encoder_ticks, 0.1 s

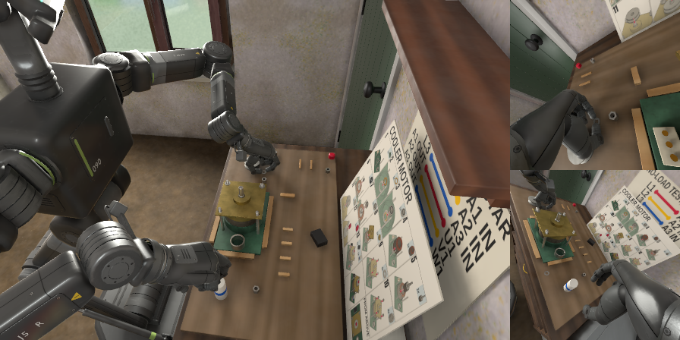R joints 109 81 -96 130 89 -60 16, 380 -257 164, 0 0 -100, 82 58 0, 47, tips 15 16 124, 23 78 125, 6 78 125, -10 40 66, -21 39 60. L joints 78 48 -95 123 37 -91 104, 440 196 7, 0 0 -100, -90 -43 0, 2, tips 18 -34 106, 18 -58 107, 7 -43 68, -10 -40 61, -21 -40 55. Torso joints 289. Base. Camera 546 -530 744, -13 70 -70, 99 15 -3
3287,2968,950,3524,3059,1364,2230,47,15,16,124,23,78,125,6,78,125,-10,40,66,-21,39,60,2940,2589,963,3443,2469,1015,3236,2,18,-34,106,18,-58,107,7,-43,68,-10,-40,61,-21,-40,55,289,0,0,2048

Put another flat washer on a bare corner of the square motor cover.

3287,2968,950,3524,3059,1364,2230,47,15,16,124,24,79,125,6,77,125,-10,40,66,-21,39,60,2949,2592,973,3450,2484,1006,3230,0,18,-38,104,19,-54,105,7,-43,66,-10,-40,58,-21,-40,54,289,0,0,2048
